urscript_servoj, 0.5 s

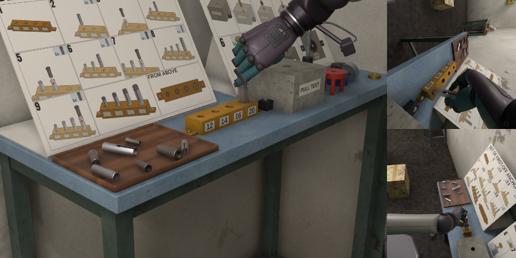R joints 93 64 68 90 -14 43 -140, 510 -335 78, 66 -26 -71, 19 97 -18, 6, tips 15 32 125, 15 62 125, 7 44 66, -10 42 59, -22 40 54. Torso joints 646. Camera 87 649 364, 45 -82 -34, -88 -48 0
servoj([1.6292, 1.1239, 1.1902, 1.5697, -0.2487, 0.7526, -2.4389])
rq_move(238)
set_thumb([0.015, 0.032, 0.125])
set_index([0.015, 0.062, 0.125])
set_middle([0.007, 0.044, 0.066])
set_ring([-0.010, 0.042, 0.059])
set_little([-0.022, 0.040, 0.054])
set_torso([0.646])

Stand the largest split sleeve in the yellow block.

servoj([1.6476, 1.2109, 1.2177, 1.4949, -0.1976, 0.8467, -2.4664])
rq_move(255)
set_thumb([0.015, 0.037, 0.123])
set_index([0.016, 0.057, 0.123])
